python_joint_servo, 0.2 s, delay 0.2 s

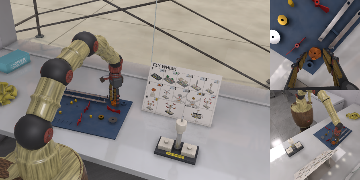R joints -2 51 23 58 0 49 46, 775 30 36, 0 0 -100, 69 72 0, 63. Torso joints 261. Base. Camera -560 -587 1094, 78 29 -55, 37 -93 4
arm.servo_j([-0.040, 0.882, 0.398, 1.006, -0.002, 0.849, 0.803])
arm.gripper.move(0.063)
torso.move(0.261)
base.move(0.000, 0.000, 0.000)

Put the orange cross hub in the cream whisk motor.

arm.servo_j([-0.040, 0.889, 0.401, 1.003, -0.003, 0.839, 0.803])
